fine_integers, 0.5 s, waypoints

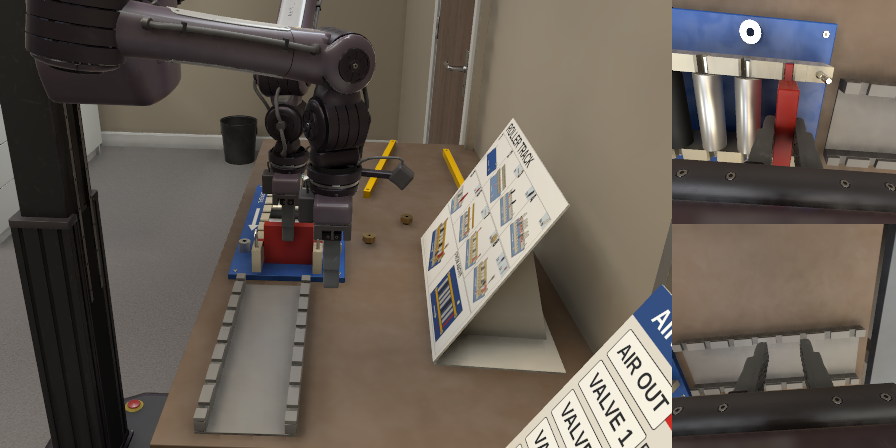R 435 -399 144, 0 0 -100, 0 -100 0, 33. L 355 -106 64, 0 0 -100, 0 -100 0, 18. Base. Camera 438 -1181 573, 0 91 -42, 100 1 3
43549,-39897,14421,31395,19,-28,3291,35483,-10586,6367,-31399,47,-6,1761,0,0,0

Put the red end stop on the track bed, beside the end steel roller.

43536,-39906,14422,31394,18,-38,3291,35475,-10608,6291,-31399,56,-4,2922,12,0,2
